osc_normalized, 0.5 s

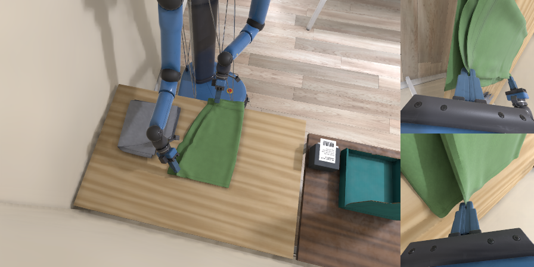R 652 -439 52, 69 15 -71, 46 67 59, 2. L 368 -106 33, 58 -40 -71, 62 -33 71, 3. Base. Camera 928 -396 1280, -31 10 -94, 36 93 -2

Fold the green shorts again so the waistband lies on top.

[-0.014, -0.021, -0.014, 0.009, -0.009, 0.000, 1.00, -0.009, -0.010, -0.005, -0.001, 0.000, -0.013, 0.93, 0.000, 0.000, 0.000]
